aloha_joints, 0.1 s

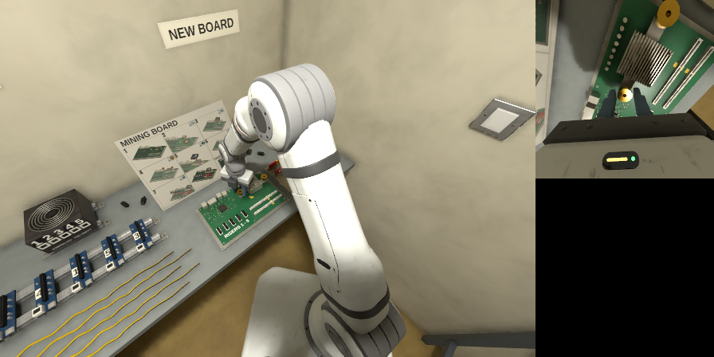R joints -45 35 107 0 37 54, 427 365 50, 0 0 -100, -16 -99 0, 31. Torso joints 524. Base. Head 11 51. Camera -2 165 694, 62 12 -78, 20 -98 0
[-0.781, 0.615, 1.871, 0.004, 0.654, 0.935, 0.28, 0.524, 0.000, 0.000, 0.000, 0.199, 0.887]

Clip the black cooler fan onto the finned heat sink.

[-0.781, 0.597, 1.873, 0.004, 0.670, 0.935, 0.37, 0.524, 0.000, 0.000, 0.000, 0.198, 0.886]
